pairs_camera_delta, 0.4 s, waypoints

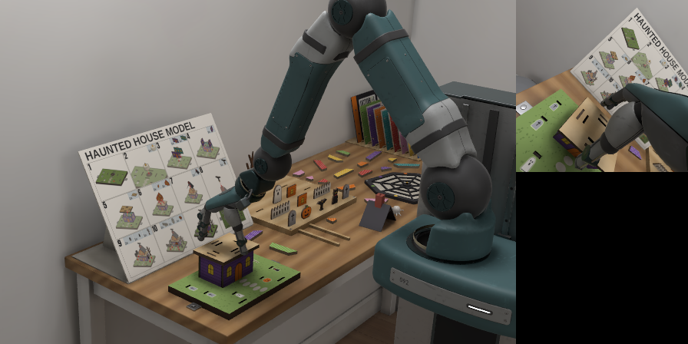R -76 147 1661, -2 92 39, -81 -24 53, 96, tips 15 -11 123, 21 100 126, 4 105 125. Base. Camera 1620, 3 -94 -35

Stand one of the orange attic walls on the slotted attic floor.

position x=+0 y=-10 z=-5 rotation rx=+16.6 ry=-15.8 rz=-10.5 thumb thumb_x=+0 thumb_y=+0 thumb_z=+0 index index_x=+0 index_y=+4 index_z=-2 middle middle_x=+0 middle_y=+0 middle_z=+0 | base forward=+0 left=+0 turn_left=+0.0
